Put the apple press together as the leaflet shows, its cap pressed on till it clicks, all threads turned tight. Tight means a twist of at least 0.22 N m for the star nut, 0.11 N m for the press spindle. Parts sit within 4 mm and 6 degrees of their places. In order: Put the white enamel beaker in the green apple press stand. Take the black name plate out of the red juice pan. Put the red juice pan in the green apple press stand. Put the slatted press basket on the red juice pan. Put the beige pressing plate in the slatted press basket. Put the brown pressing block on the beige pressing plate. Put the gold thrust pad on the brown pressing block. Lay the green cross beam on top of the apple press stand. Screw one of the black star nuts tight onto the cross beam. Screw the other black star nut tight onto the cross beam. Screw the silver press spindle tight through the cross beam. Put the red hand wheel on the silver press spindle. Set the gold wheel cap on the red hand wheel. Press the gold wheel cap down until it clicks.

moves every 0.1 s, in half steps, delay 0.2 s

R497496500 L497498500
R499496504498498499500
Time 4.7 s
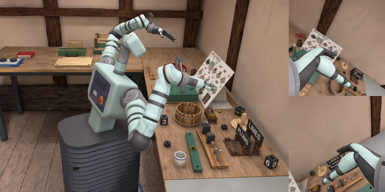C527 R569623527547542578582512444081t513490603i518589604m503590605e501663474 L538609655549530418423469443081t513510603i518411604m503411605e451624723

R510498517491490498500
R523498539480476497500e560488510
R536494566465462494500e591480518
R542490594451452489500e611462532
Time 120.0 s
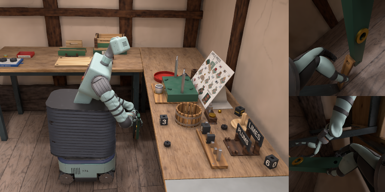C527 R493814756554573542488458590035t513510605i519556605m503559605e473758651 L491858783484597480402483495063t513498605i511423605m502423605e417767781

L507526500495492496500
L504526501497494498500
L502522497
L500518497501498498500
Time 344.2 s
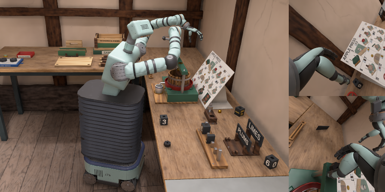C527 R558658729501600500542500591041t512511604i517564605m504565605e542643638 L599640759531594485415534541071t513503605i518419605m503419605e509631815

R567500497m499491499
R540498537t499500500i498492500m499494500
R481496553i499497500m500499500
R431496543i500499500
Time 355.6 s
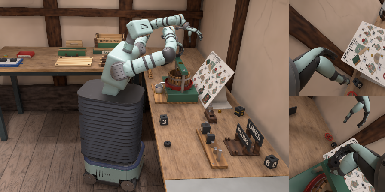C527 R563659727500600500589500545027t506518604i520556605m504559605e538630643 L599641759531594485415534541071t513503605i518419605m503419605e509631815

Rt516530490
hold
Rt508516497i498490497m501495498
R497494498t499500500i500499500m501501500
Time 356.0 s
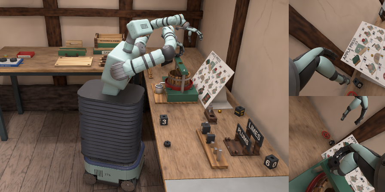C527 R564659727500600501592500540027t507517604i520557605m503558605e537629643 L599641759531594485415534541071t513503605i518419605m503419605e509631815

Rt499499500i500501500m501502500
R497494498t499499500i500501500m500502500
R497494498t500499500i499502500m500503500
Rt500498500i500502500m500503500
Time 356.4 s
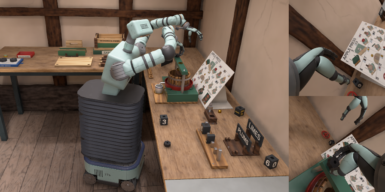C527 R564659727500600500592500539032t507515604i521559606m503560605e537628644 L599641759530594485415534541071t513503605i518419605m503419605e509631815

Rt502493499i499509499m500508500
Rt504492500i498511499m500510500
Rt505494500m500507500
Rt504498501i498504500
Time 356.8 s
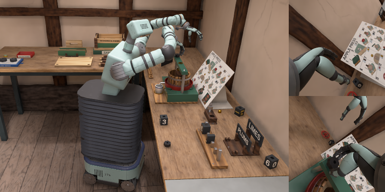C527 R564659727500600500592500539044t508510604i520567605m503567605e537628644 L599641758531594485415534541071t513503605i518419605m503419605e509631815

R497488498t502498500i499502500m500502500
R496468499t501496500i499504500m500505500
R495452486500502500500
R492446457500506500500
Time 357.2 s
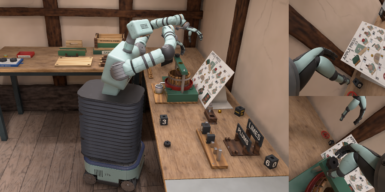C527 R564656727500600500592500539053t512506604i518572605m503572605e536626644 L599641758530594485415534541071t513503605i518419605m503419605e509631815

R488450426500510500500
R483466405500512500500
R483480395498512499500e491492411
R484490394498514499500
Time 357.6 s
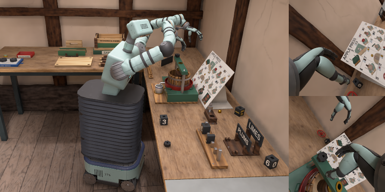C527 R562646713500600501595500532058t512504604i518574605m503575605e533619632 L599641759531594484415534541071t513503605i518419605m503419605e509631815

R484496394499514502500
R481498394499514502500
R480500393499514502500
R481500391499514502500
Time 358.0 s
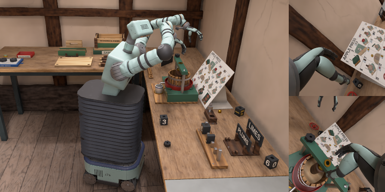C527 R559645693501600501597499524058t512504604i518574605m503575605e530618616 L599641758531594484415534541071t513503605i518419605m503419605e509631815

R484502391499514502500e459516415
R484502394499514502500e455520419
R484502394499514502500e447520421
R483502392499514502500e439520425
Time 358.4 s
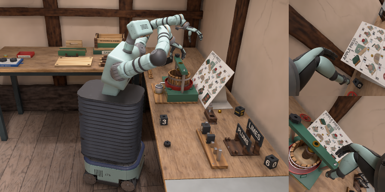C527 R556646669501600501599499514058t512504604i518574605m503575605e521619596 L599641758531594484415534541071t513503605i518419605m503419605e509631815

R481502391497514500500e434524428
R481502391497514500500
R484502391499514502500
R485502392499514502500
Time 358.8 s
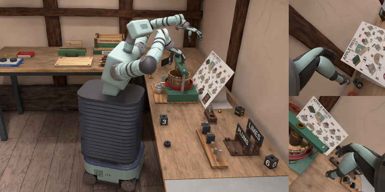C527 R552647646501600501600499503058t512504604i518574605m503575605e507624579 L599641758531594485415534541071t513503605i518419605m503419605e509631815

R483502392499514502500
R481502394499514502500
R481500394497516500500
R483500395498516499500
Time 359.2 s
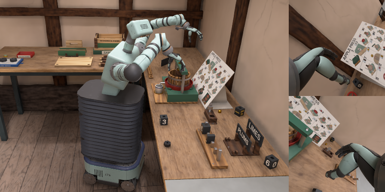C527 R549648619500600501600500492058t512504604i518574605m503575605e483631565 L599641758531594485415534541071t513503605i518419605m503419605e509631815

R483500395500514500500
R483502395499514502500
R485502396497514500500
R485502396498514499500
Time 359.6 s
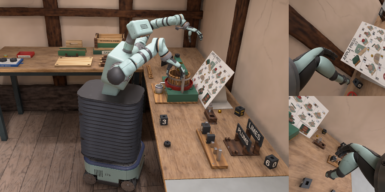C527 R546649599500600501598500482058t512504604i518574605m503575605e468633562 L599641758531594485415534541071t513503605i518419605m503419605e509631815

R483504395500514500500
R484514398499514502500
R484526401497514500500
R485540406498512499500e471506506
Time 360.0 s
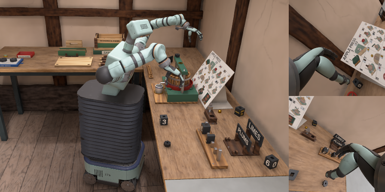C527 R543650575500600501596500472058t512504604i518574605m503575605e454633563 L599641758531594485415534541071t513503605i518419605m503419605e509631815

R486554415498510499500
R489568427498510499500
R490580440500510500500
R492590454500508500500
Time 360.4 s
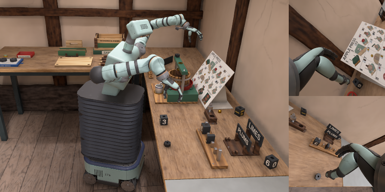C527 R540663553500600500593500462058t512504604i518574605m503575605e445634566 L599641758531594485415534541071t513503605i518419605m503419605e509631815

R492594464
R495596474498504499500
R496598482
R497598488
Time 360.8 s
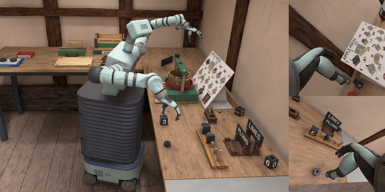C527 R539685544500600501591500458058t512504604i518575605m503575605e444634566 L599640758531594485415534541071t513503605i518419605m503419605e509631815

R498588493e524514488
R498568499
R497542500
R497518500
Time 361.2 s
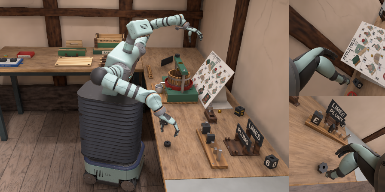C527 R538705542500600500591500458058t512504604i518575605m503575605e448635564 L599641758531594485415534541071t513503605i518419605m503419605e509631815

hold
hold
hold
R499496502
R499500502
